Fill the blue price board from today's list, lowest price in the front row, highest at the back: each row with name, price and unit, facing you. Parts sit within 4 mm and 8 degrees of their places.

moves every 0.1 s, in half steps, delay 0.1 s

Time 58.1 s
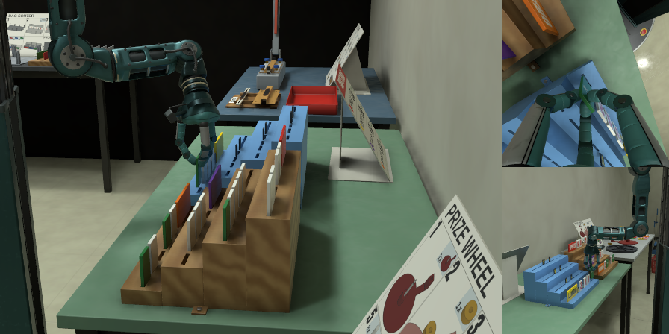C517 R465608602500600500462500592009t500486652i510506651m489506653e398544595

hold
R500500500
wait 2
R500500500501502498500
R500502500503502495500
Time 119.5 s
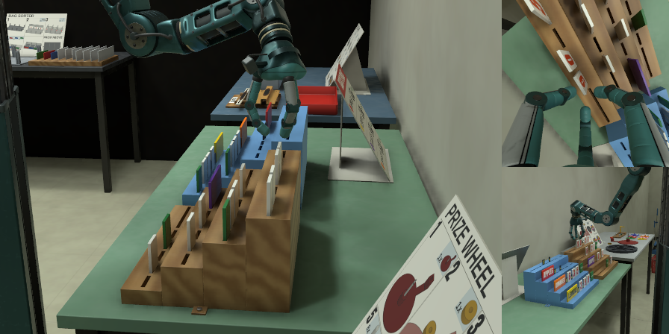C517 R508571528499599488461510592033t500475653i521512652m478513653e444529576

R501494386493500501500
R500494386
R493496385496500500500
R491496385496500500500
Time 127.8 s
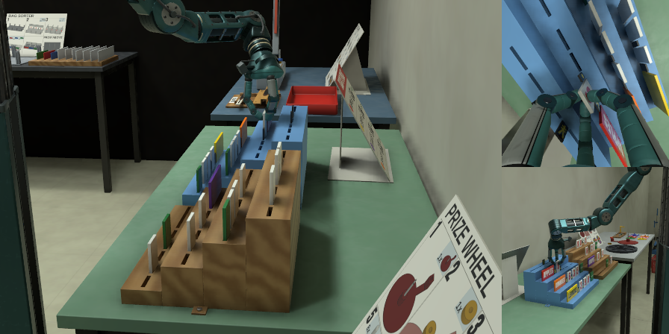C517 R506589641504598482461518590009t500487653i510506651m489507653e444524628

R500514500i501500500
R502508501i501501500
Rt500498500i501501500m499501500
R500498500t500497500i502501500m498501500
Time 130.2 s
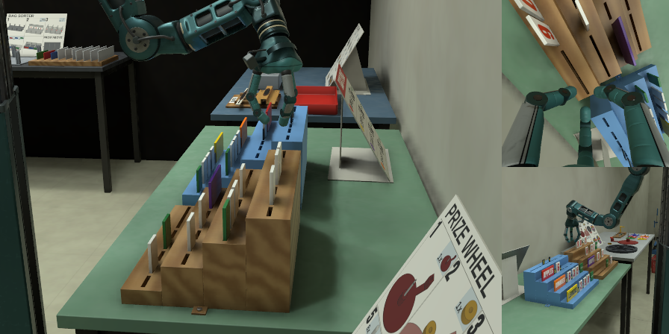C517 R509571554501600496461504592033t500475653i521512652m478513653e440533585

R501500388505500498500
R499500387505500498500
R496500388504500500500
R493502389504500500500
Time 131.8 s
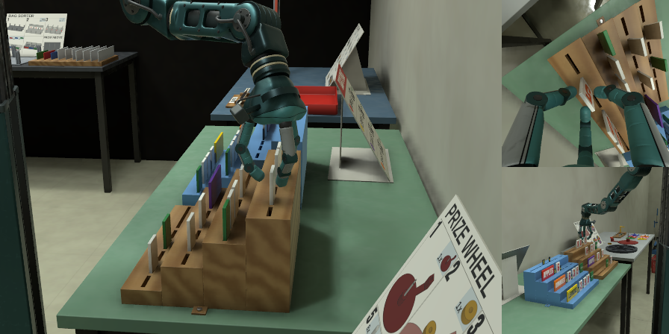C517 R504580493501600505462496592033t500475653i521512652m478513653e449512551

Rt500508500i495497501m506497500
Ri494496500m505497501
Rt500508500i493496499
Rt500505500i491495497m506496499
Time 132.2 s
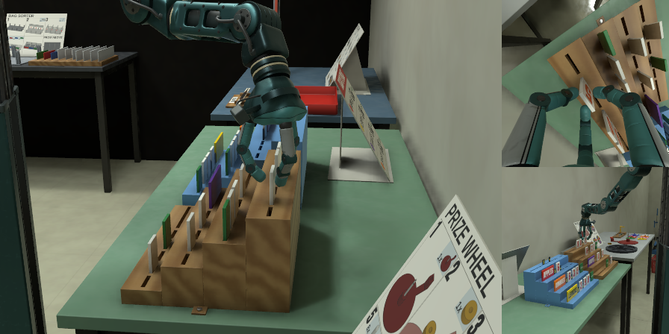C517 R504580493501600505462496592023t500482653i517510653m482510654e449512551

Ri492495497
Ri492495497
Rt500501499i492495496
Rt500502499i491495496m503498499
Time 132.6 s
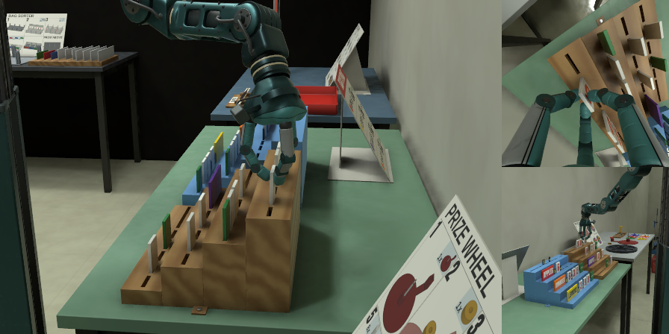C517 R504580493501600505462496592012t500485653i510506651m486508653e449512551

Rt500503498m505497499
Rt500504498m506496498
Rt500505497m508496497
Rm508495496
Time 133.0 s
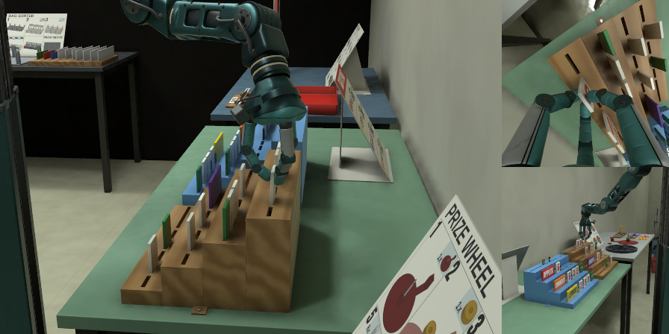C517 R504580493501600505462496592011t500485652i510506651m487507653e449513551

hold
R500498500
R500484500
R499466502
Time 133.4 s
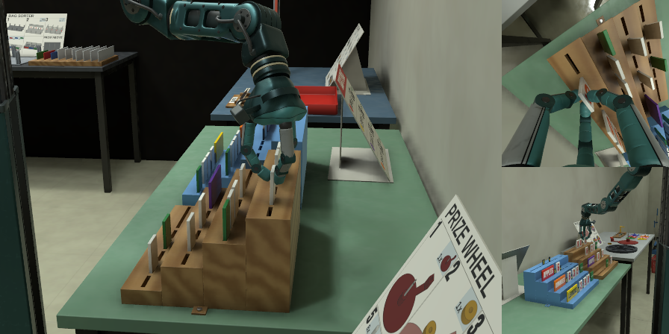C517 R504579493501600505462496592009t500486652i510506651m488507653e449513551

R495446513
R491434531
R485436560
R482446585
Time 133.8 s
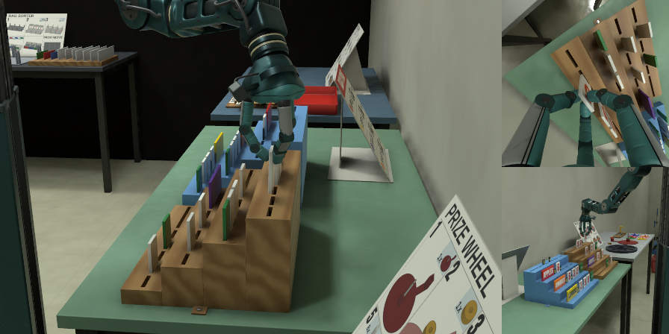C517 R503570495501600504462496592009t500486652i510506651m488507653e447516554

R483466604
R489482611
R496500614
R500512614
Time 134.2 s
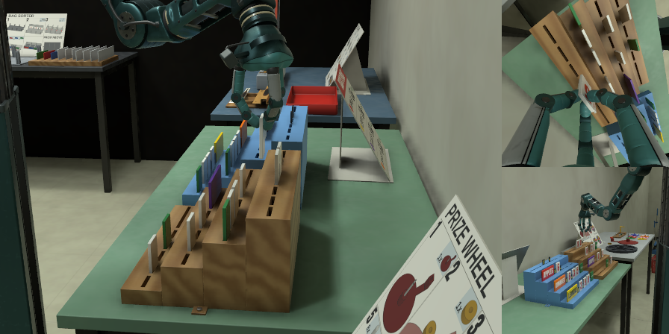C517 R500561518501600504462497592009t500486652i510506651m488507653e441528569

R503520614
R506520613500502500500
R508520614
R506520613
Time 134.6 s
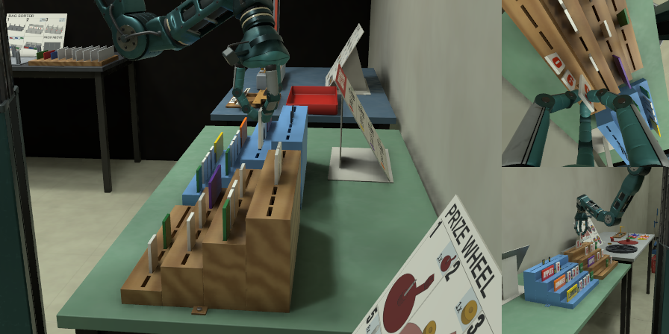C517 R501565541502600503462498593009t500486652i510506651m488507653e437534581

R506520613
R506520613
R506520613
R504520612
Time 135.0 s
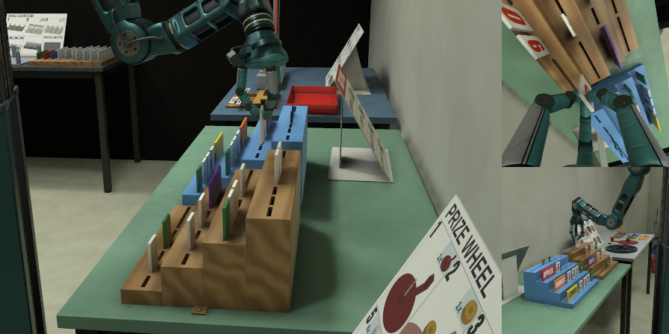C517 R502569565502600503463498593009t500486652i510506651m488507653e434537591

R505518610
R504518612
R506520613503500499500
R506520613
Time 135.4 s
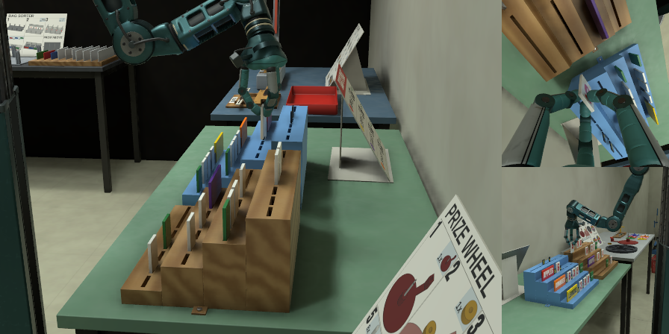C517 R503573588502600503463498593009t500486652i510506651m488507653e433537599

R507518611
R506518608
R503520605
R501524595
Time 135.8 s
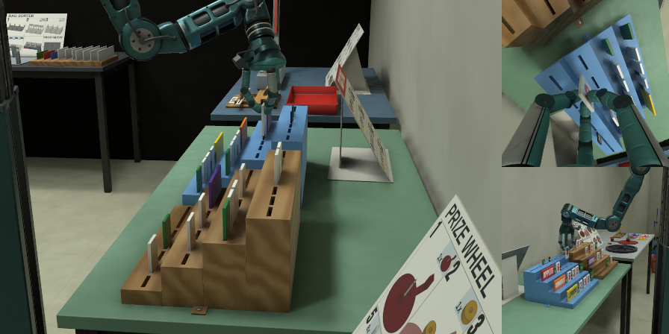C517 R504577608502600504463497593009t500486652i510506651m488507653e435536605

R500526576
R499528555
R498528530
R498526513
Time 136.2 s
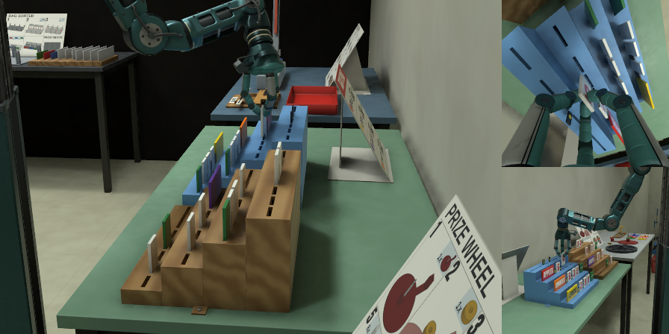C517 R504583625502600504463497593009t500486652i510506651m488507653e437534612

R499516502
R500506500502498501500
hold
hold
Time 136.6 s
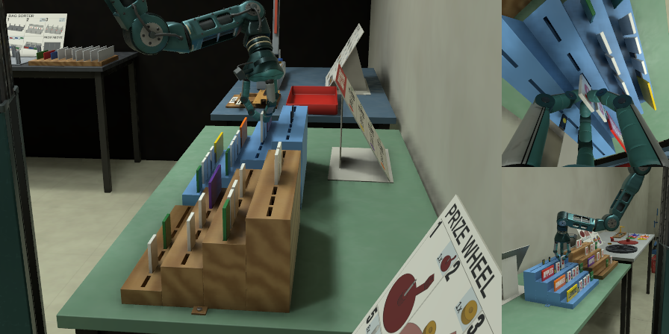C517 R504586626501600505462496592009t500486652i510506651m488507653e437534612

hold
R500502500
R500504500502500501500
R500506500
R501508498
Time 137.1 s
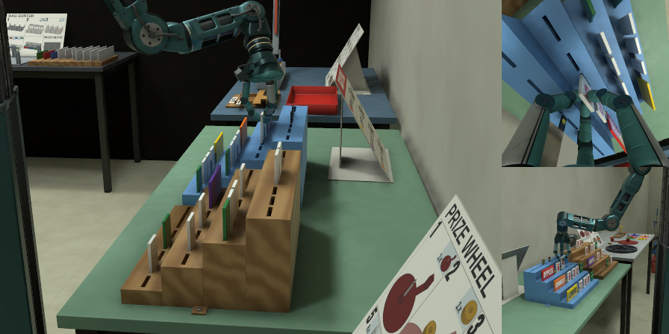C517 R504587626501600506462495592009t500486652i510506651m488507653e437534612

R500512500
R500512500
hold
R500502500
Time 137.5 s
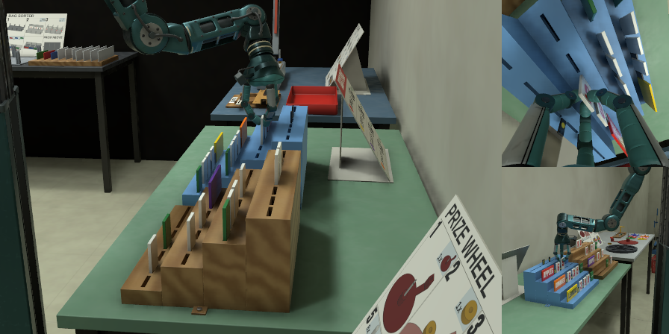C517 R504589626501600506462495592009t500486652i510506651m488507653e437534612

hold
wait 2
R500506500t500500501i496498498m499500500
R500514500t500501500i499500500m501500500
R500514500t500499500i501500500m499500500
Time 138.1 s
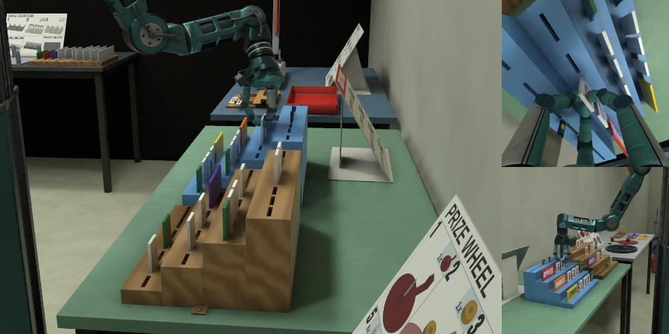C517 R504590626501600506462495592010t500486652i510506651m488507653e437534612

R500508500t500498499i501501500m499501500
Rt500497499i501501499m498501499
R498498499t500497500i502501500m497502500
R498488499t500491500i509505500m490506499
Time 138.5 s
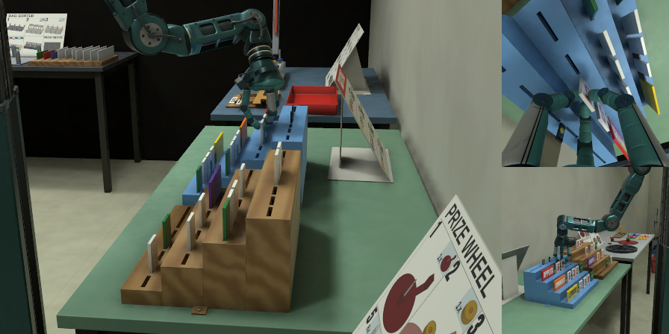C517 R504591626501600506462495592015t500483651i512507651m486508653e436534612

R499476497t500492501i509505501m492505500
R493468478
R484470456
R474480428
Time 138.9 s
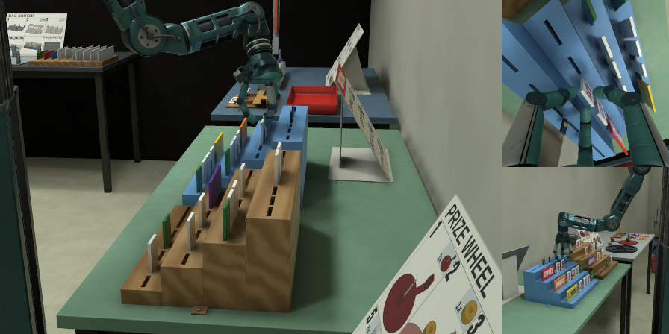C517 R502585622501600506462495592033t500475652i521512652m478512653e434535610

R467492410
R466500398
R467506396497498501500
R468510399
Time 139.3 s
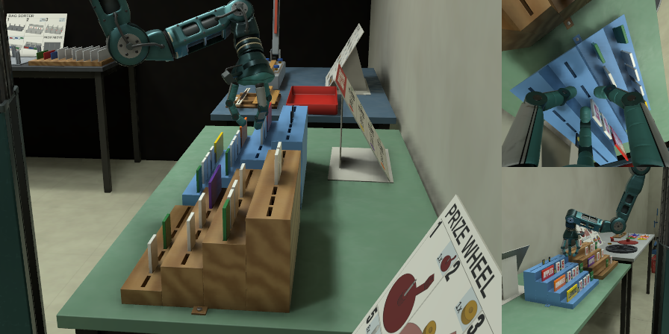C517 R496585602501600506461495592033t500475652i521512652m478513653e425540601

R470514400496500500500
R470516400
R471516398496500500500
R471516398
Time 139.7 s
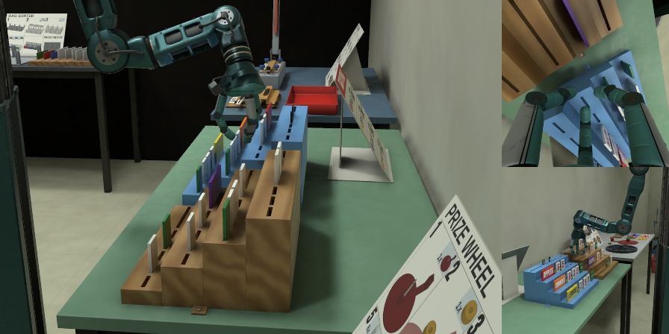C517 R489588581501600504461497592033t500475652i521512652m478513653e417542596

R471516398496500500500
R471518398
R471518398496500500500
R471516398
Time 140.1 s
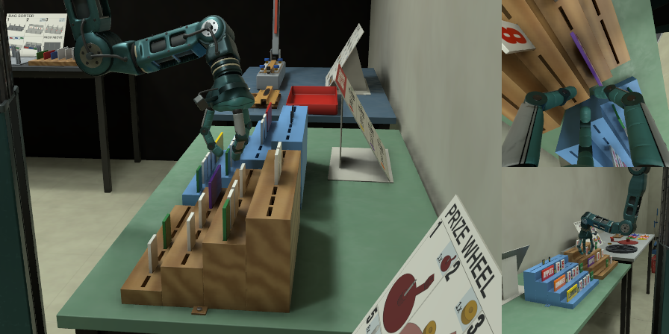C517 R484591559501600502461498592033t500475652i521512652m478513653e413543592

R471516398496500500500
R474516397
R473518399497502501500
R473518408
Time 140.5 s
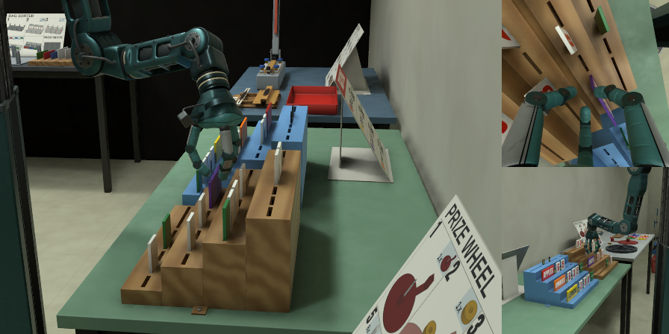C517 R477595538500600501461499592033t500475652i521512652m478513653e414542587

R477518417
R481520432
R484520447
R489524472
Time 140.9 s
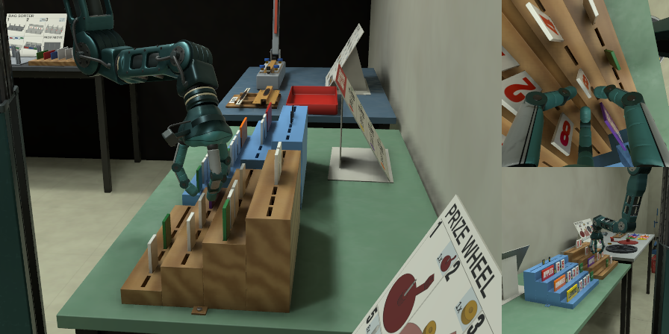C517 R474599524500600501462499592033t500475652i521512652m478513653e416541583

R496522489
R500514500
hold
hold
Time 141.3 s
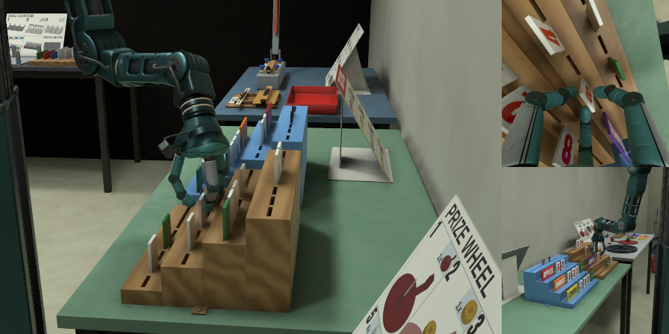C517 R473602522500600500462500592033t500475652i521512652m478513653e417541582

hold
Rt500507501i495497501m505497501
Ri494496499
Rt500508500i493496499
Rt500506499i492495497m506496499
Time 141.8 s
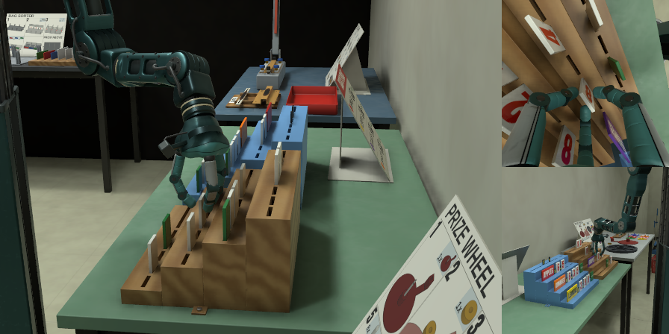C517 R473602522500600500462500592026t500480653i518510653m481511654e417541582

Ri492496497m506497499
Ri492496497
Ri493496498
Rt500502500i493496497m503499499
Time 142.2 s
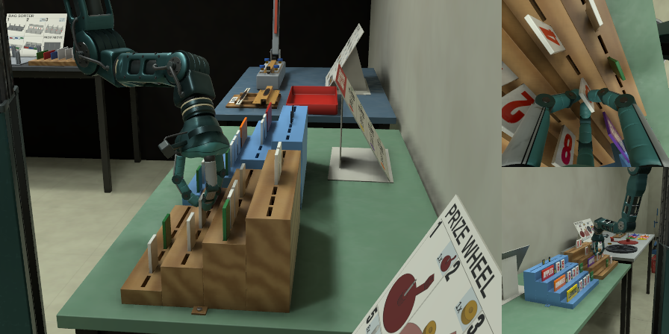C517 R473602522500600500462500592012t500485653i511506650m486508653e417541582

Ri492496497m504498499
Rt500503499m505497498
Rt500504498m506497497
Rm506496496
R500498500t500505497
R500486500
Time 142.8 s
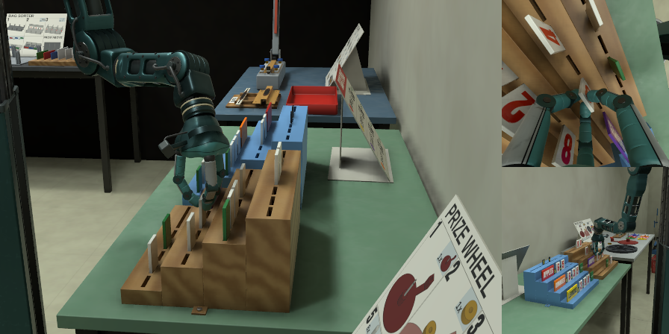C517 R473602522500600500462500592010t500486653i510506651m488507652e417541582

R501468503
R506446510
R514432525
R524432550
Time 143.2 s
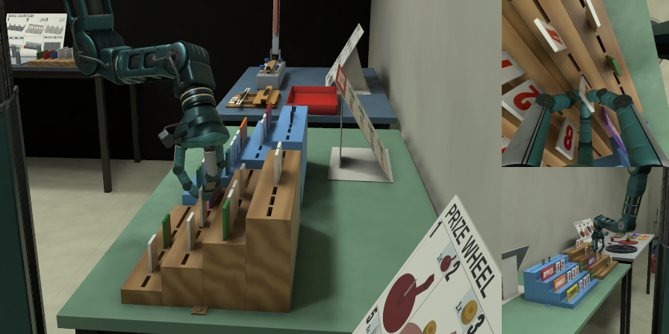C517 R474594523500600500462500592009t500487652i510506651m488507652e417541582

R534440575
R538456593
R535470603
R532482606
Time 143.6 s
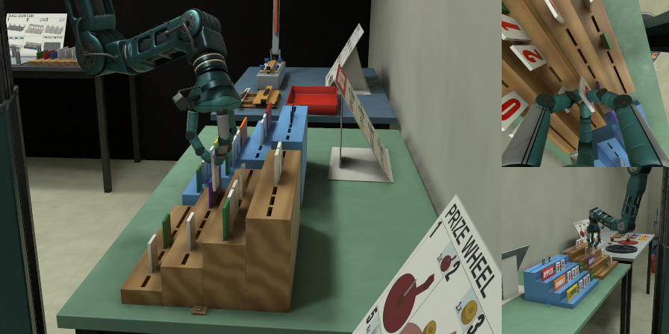C517 R479583536500600500462500592009t500487652i510506651m488507652e417541586

R533486608
R533488608
R533488608
R533486608503500499500
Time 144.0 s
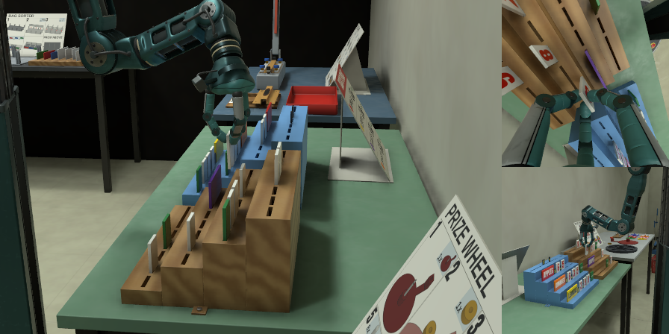C517 R487580562500600500462500592009t500487652i510506651m488507652e419542592

R533486608
R531488607
R531488607
R531490607
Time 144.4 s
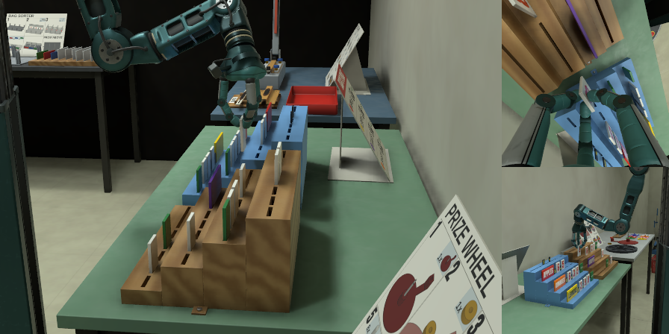C517 R493577584501600500462500592009t500487652i510506651m488507652e425540598

R532492606
R531504599
R526518590
R521532569
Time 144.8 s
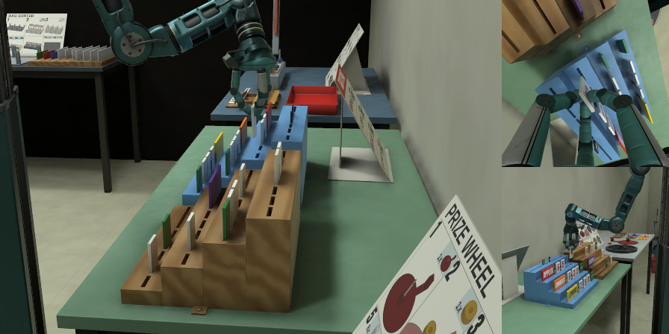C517 R499576603501600500462500592009t500487652i510506651m488507652e431538604

R515538546501500498500
R509536522
R501528507
R500516500
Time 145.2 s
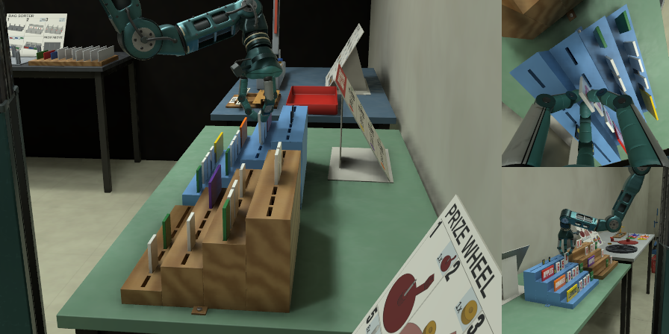C517 R502584614501600500462500593009t500487652i510506651m488507652e434536608

hold
hold
hold
hold
R500502500502500505500
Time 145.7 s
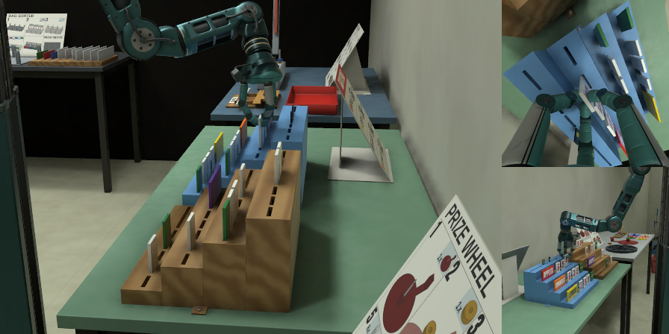C517 R502586614501600500462500593009t500487652i510506651m488507652e433536608

R501504498502500510500
R503506499
R502508501
R499510502499500502500
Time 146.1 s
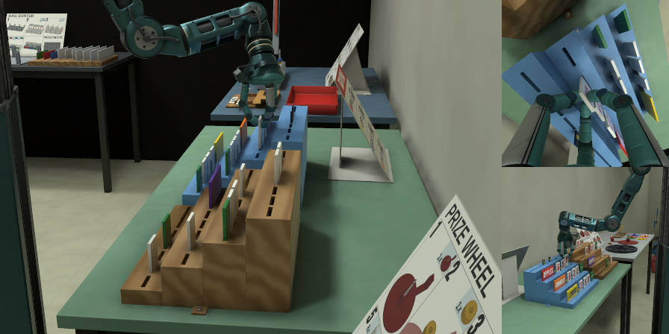C517 R503587614497600501462498593009t500487652i510506651m488507652e435535608

R497510501
R500506500
R500504500
hold
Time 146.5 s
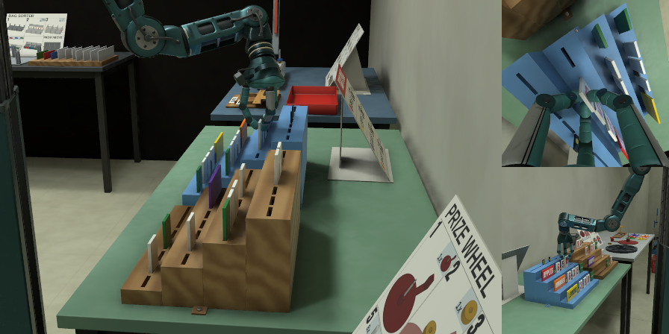C517 R502588614496600501462498593009t500487652i510506651m489507652e436535608

hold
hold
R498506499t500499500i496498498m500500501
R498514499t500501500i499500500m501500500
R500514500t500499500i501500500m499500500
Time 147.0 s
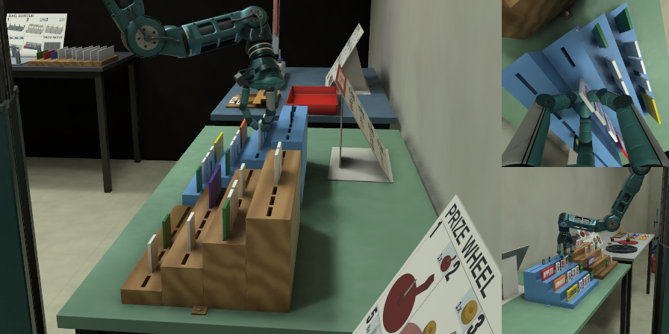C517 R502589614496600501462498593010t500486652i510506651m488507653e435535608

R500508500t500499500i501501500m499501499
Rt500497499i502501499m498501499
R500498500t500497500m497502500
R500486500t500491500i509505500m492505500
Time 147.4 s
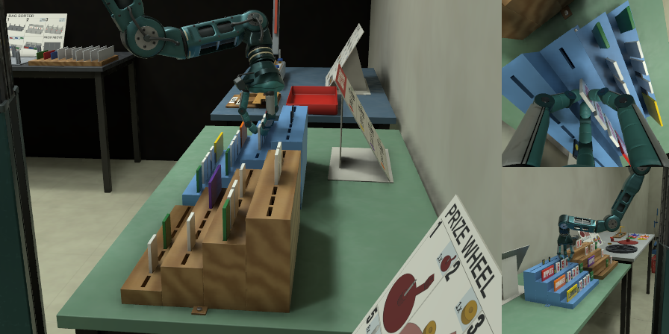C517 R502591614496600501462498593014t500484652i513507651m487508652e435535608

R499472497t500492501
R488460480i507504501
R472460457t500497500m497502501
R457472431500498500500
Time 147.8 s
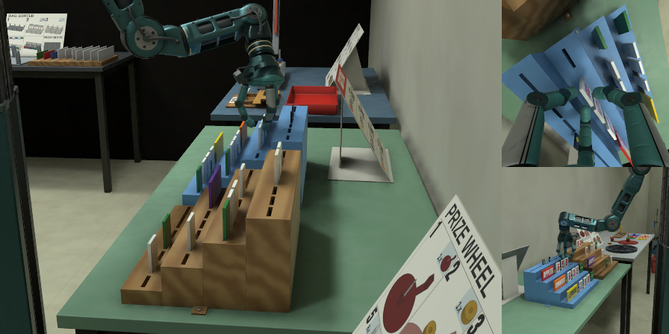C517 R501585611496600501462498593031t500476652i520512652m480512652e433537606

R447488410500496500500t500499500
R441502400500496500500
R443512400498496499500
R447522401
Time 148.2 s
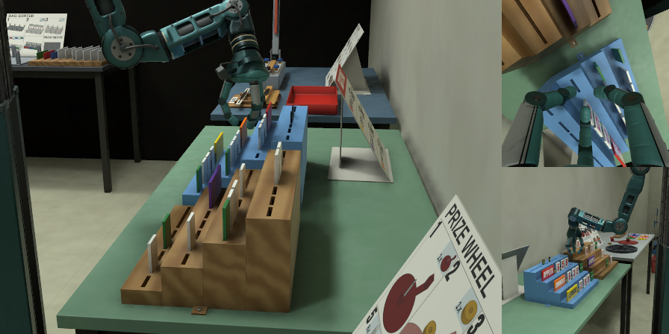C517 R491582596497600501460498592033t500475652i521512652m478512653e423541600

R449526400498498499500
R449530400499498497500
R449530400
R451530401
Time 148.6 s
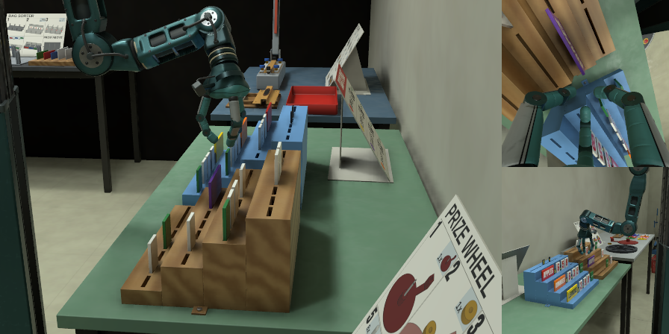C517 R479588572498600501458498591033t500475652i521512652m478513653e407543595

R452530400496502498500
R451532401
R451532401499502497500
R453536402499504497500
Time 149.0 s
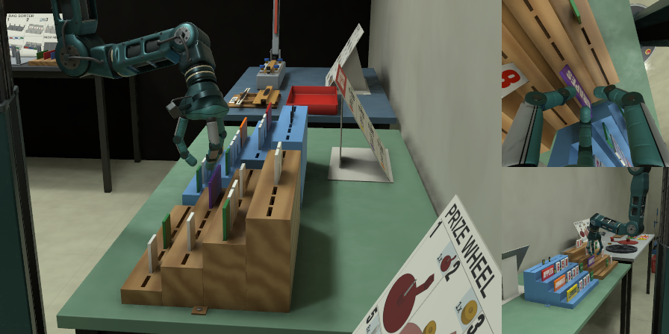C517 R469595551499600501459499591033t500475652i521512652m478513653e403544595

R454540405
R457546411
R461550422497502501500
R469550437
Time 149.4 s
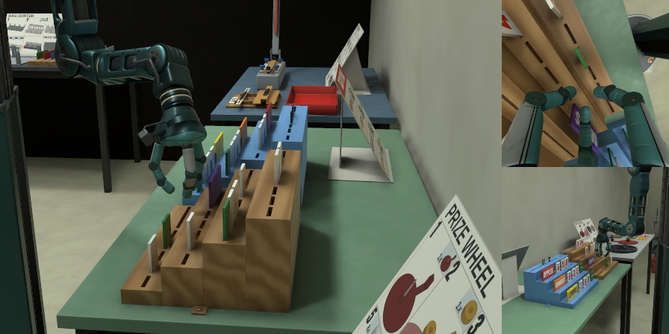C517 R460603532500600501461499592033t500475652i521512652m478513653e404543592

R479544453
R488538476498500499500
R496530491
hold
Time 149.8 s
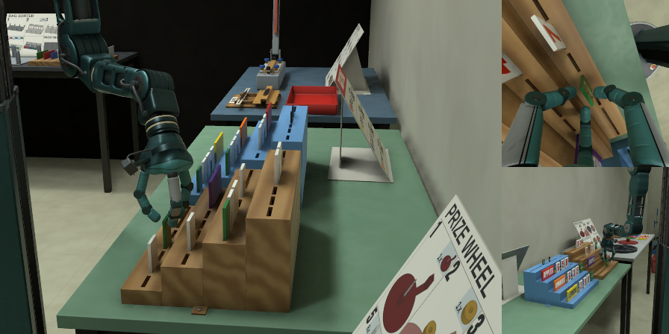C517 R456611524500600501461499592033t500475652i521512652m478513653e406543590

R500504500
R500500500
hold
Rt500507501i495497501m505497501
Ri494496499
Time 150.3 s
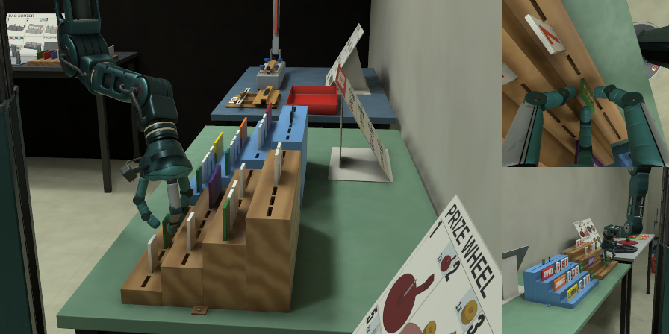C517 R455614524500600500461500592033t500475652i521512652m478512653e406543589

Rt500508501i493496499
Rt500506499i492495497m507496499
Ri492496498
Ri493496497
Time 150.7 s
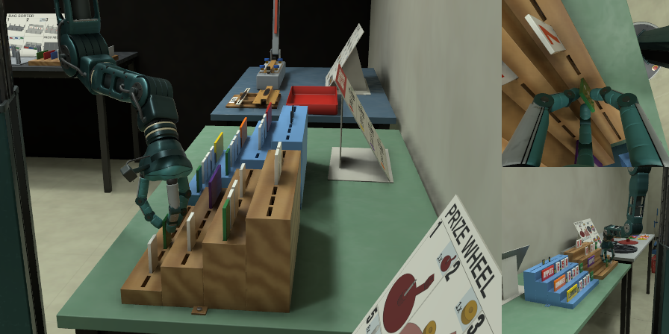C517 R455614524500600500461500592015t500484653i513507651m485509653e406543589

Ri493496497
Rt500502500i492495497m503498499
Rt500504500m504498498
Rt500505499m505497497
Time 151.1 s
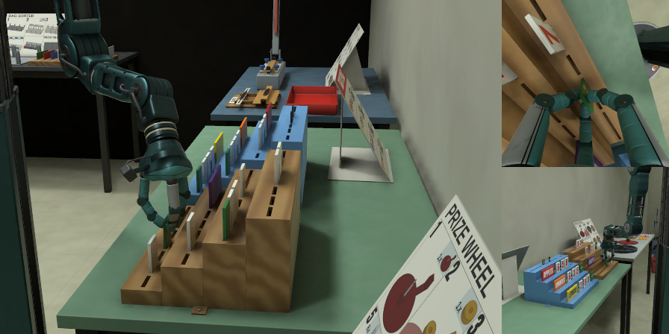C517 R455614524500600500461500592011t500485653i510506651m487508653e406543589

Rt500505498m506497496
Rt500505497i493496496m506496496
Rt500505496
R500498500
